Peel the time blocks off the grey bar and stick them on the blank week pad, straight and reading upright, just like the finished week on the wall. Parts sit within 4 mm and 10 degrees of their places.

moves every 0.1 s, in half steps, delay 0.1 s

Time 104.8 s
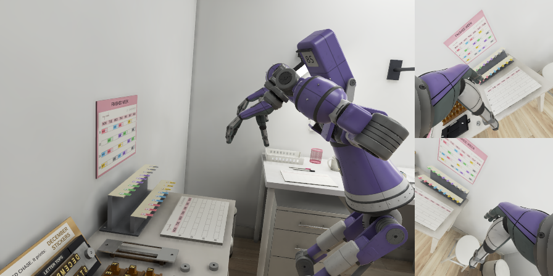C511 R550542581500600500402500518096t515488623i521606624m504606625r487607622e588504651 L533549491500600500598500482096t515512623i521394624m504394625r487393622e606529436

hold
Lm500502500
Li498500500m500519499r500511501
Li496500500m500544485r500542494
Li495500500m501555462r502564467
Lm502541456r503551448
Li498500500m502518469r502524455
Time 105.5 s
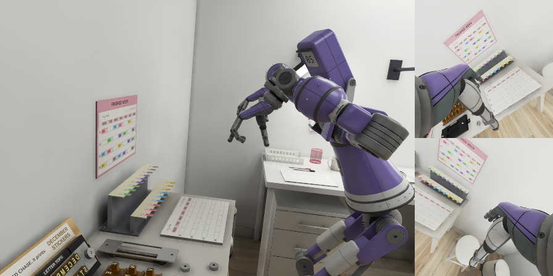C511 R550542581500600500402500518096t515488623i521606624m504606625r487607622e588504651 L533549491500600500598500482074t515512623i516395624m505452591r489457591e606529436

Lm501504487r501503476
Lm500501493r500500492
Lr500499496
Rt507504501i500503499m500501500 Lr500500498
Rt537527501i501509496m500509499r500504499
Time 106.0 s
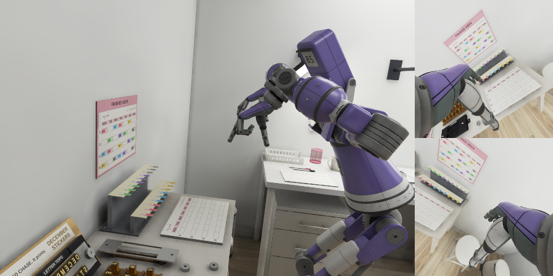C511 R550542581500600500402500518096t516489623i521606624m504606625r487607622e588504651 L533549491500600500598500482072t515512623i516395624m506456575r490460566e606529436

Rt558557487i503525486m500522495r499513495
Rt551582467i505530479m500539482r497528485
Rt511588453i505530475m500535479r496531480
Rt486562464i503516485m501522484
Ri501505495m501507493r498509492
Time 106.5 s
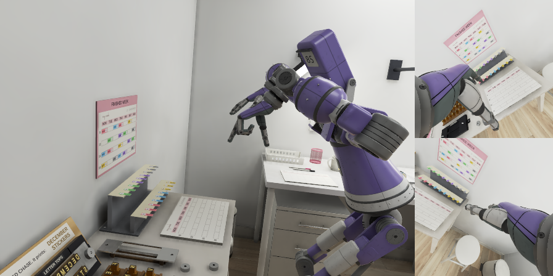C511 R550542581500600500402500518038t571592580i526640601m504650605r484640603e588504651 L533549491500600500598500482072t515512623i516395624m506457575r490460566e606529436

Rt488509496i499498502m500499501
Rt494494506i493474520m499473518r500490508
Rt492479512i491442527m499427517r502448520
Rt482465511i493422519m501401481r505409498
Rt471456500i497438506m503424453r506414459
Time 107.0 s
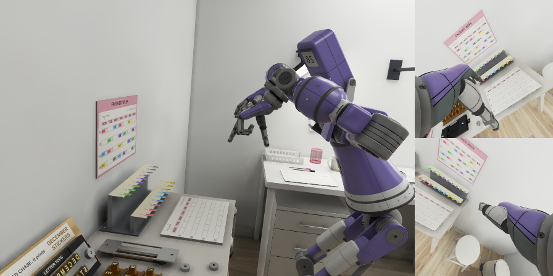C511 R550542581500600500402500518000t551582588i517587629m504577620r484588620e588504651 L533549491500600500598500482072t515512623i516395624m506457575r490460566e606529436

Rt473464494m502466455r506452450
Ri500490498m501494479r502488468
Rt490490497i500496499m500499494
Rt496497497r500500495
R500494500t497498498i501494498e496504500 L500494500
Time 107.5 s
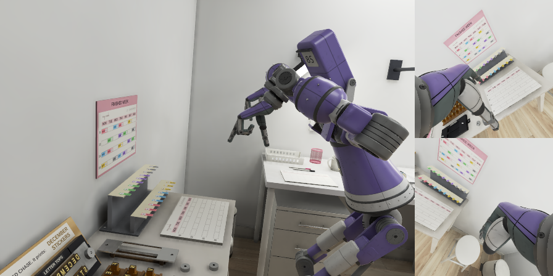C511 R550542581500600500402500518000t523546582i517553626m506544575r490540570e588504651 L533549491500600500598500482072t515512623i516395624m506457575r490460566e606529436

R503478499e489504498 L500478500e507474500
R503458499501500503500i500497499e487496494 L503458499501500503500e512448500
R503444499e490482494 L503444499e518426501
R501442498e495472492 L503440499e520414502
R500450500e500470496 L500450500e517418503
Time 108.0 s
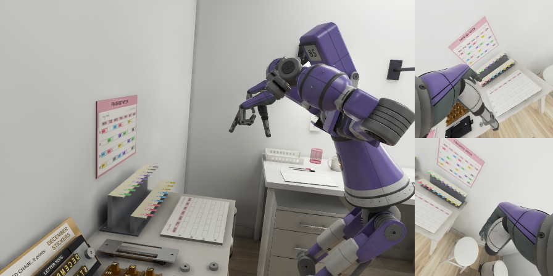C511 R550531581498600500402498518000t521545581i517548625m506543574r490540567e586501650 L533538491499600500598501482072t515512623i516395624m506457575r490460566e609515436

R499456502e505468496 L500454500e517422503
R499460502e507470497 L499460502e517420503
R498472499e508474498 L497472501e517420503
R496494500499500497500e503492499 L497494501499500497500
R496506500e498504499 L497506501
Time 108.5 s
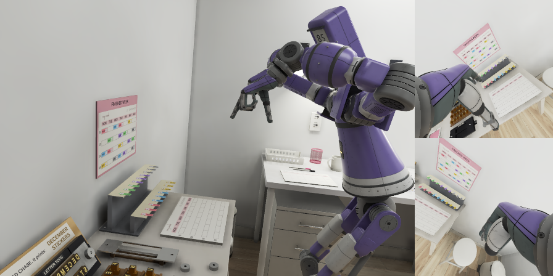C511 R550523581499600500402499518000t521545581i517548625m506543574r490540566e588494649 L533530491499600500598501482072t515512623i516394624m506457575r490460566e613495437

R497508501
hold
hold
R502498501
B507500506
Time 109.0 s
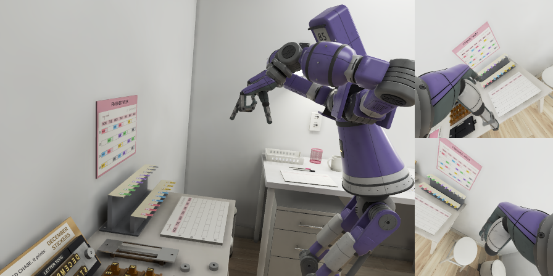C511 R550524581500600500402500518000t521545581i517548625m506543574r490540567e587495649 L533531491500600500598500482072t515512623i516394624m506457575r490460566e613496438

B521501516
L496500500 B537501529
B550502539
B558503545
B561503547
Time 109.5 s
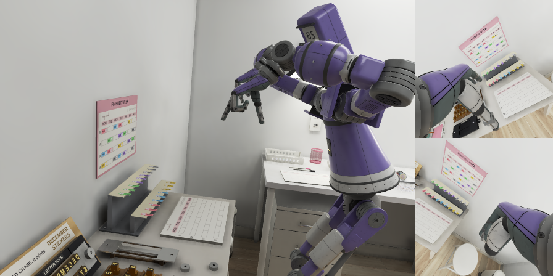C511 R528524573500600500400500508000t521545581i517548625m506543574r490540566e559495644 L521531482500600500600500493072t515512623i516394624m506457575r490460566e606496436

B558503545
B551503541
B539502532
B523501519
hold
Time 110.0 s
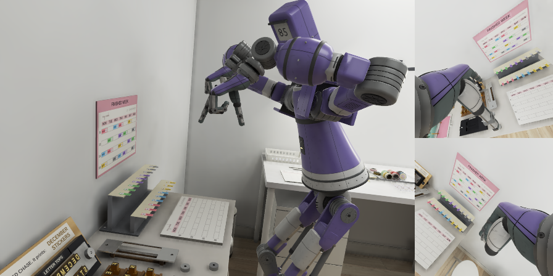C511 R504524560500600500400500496000t521545581i517548625m506543574r490540566e528495635 L508531468500600500600500505072t515512623i516394624m506457575r490460566e600496434

hold
hold
hold
hold
hold
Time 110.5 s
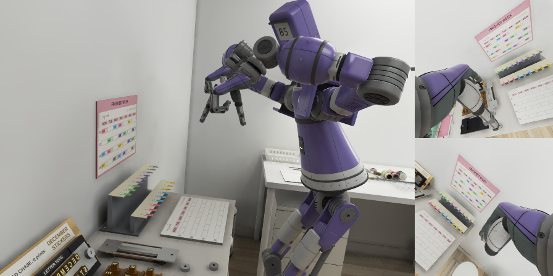C511 R504524560500600500400500495000t521545581i517548625m506543574r490540566e526495634 L509531468500600500600500505072t515512623i516394624m506457575r490460566e599496434

hold
hold
L495510511t500496501i500504501
L491520523t500490501i500509501
L486530534t500489501i500511501
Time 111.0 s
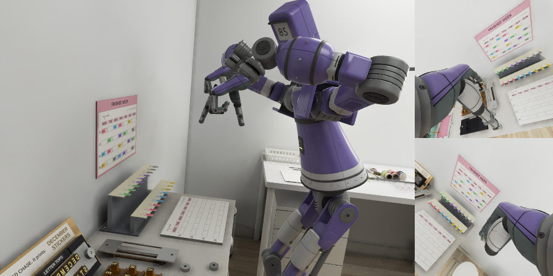C511 R504524560500600500400500495000t521545581i517548625m506543574r490540566e525495634 L508532469500600500600500506068t515510624i516397625m506457575r490460566e599495434

L486530538t500489500i500513497
L491522527t500490495i499513489
Lt500488488i500514483
Lt501488483i501511486
Lt501491487i502510493
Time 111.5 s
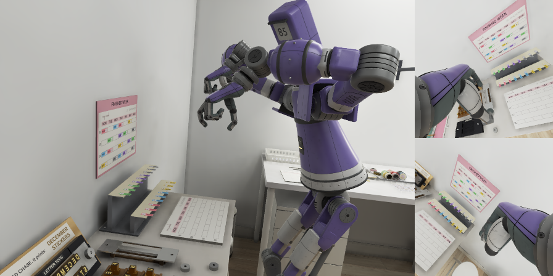C511 R504524560500600500400500495000t521545581i517548625m506543574r490540566e525495634 L506537475500600500600500505034t516488614i516422609m506457575r490460566e595489437

Lt501489492i502510498
Lt500489498i501511500
Lt501489499i500505500
R499504497497502498500 Lt501494500i499500500
R501508494491504495500 Lt500503499i500502499m501500498r500500499
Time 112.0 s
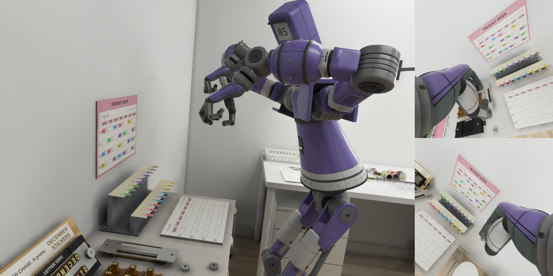C511 R504524559500600500400500496000t521545581i517548625m506543574r490540566e525495634 L506537475500600500600500505014t517473607i517433608m506457575r490460566e595489436

R503516488486506492500 Lt499505500i500503500m501500500r500500501
R504522481479510488500e497518505 Lt500499500
R504528474474516482500e496522507 Lt500497500m500500501r500500501
R506532471468520476500e497526510 Lt501496500
R508538467462524470500e495538511 Lt500500499
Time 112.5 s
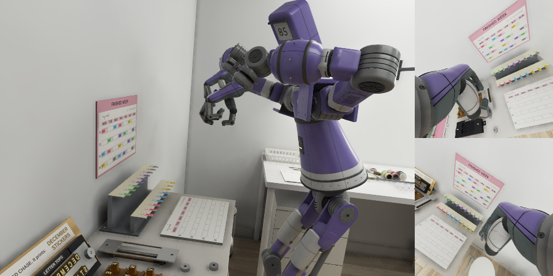C511 R506530553512597479401514505000t521545581i517548625m506543574r490540566e524500635 L506537475500600500600500505012t517473606i517435608m507457574r490460567e595489436

R510538464457530467500e497542512 Lt500499500i500502499m500500498r500500498
R512538458452536459500e497548512 Lt500498500i500500499m499500500r500500499
R513538456450542451500e500550516 Lt500498500i500502499m500500499r500500499
R513538456449546446500e501556517 Lt500498500i500499500m500500501r500500501
R513534456449552438500e505558519
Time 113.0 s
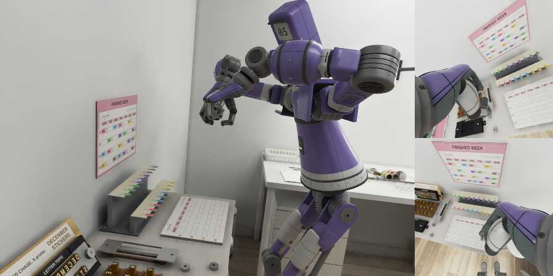C511 R509539541531570436419555522000t521545581i517548625m506543574r490540566e524513638 L506537475500600500600500505010t517471606i518437607m506457573r490460565e595489436

R509532459449558429500e507562519 Li500499501
R504530463448564419500e512566519
R498530468452568413500e515568521
R494530475454570406500e520568521
R488532481456572399500e524568522
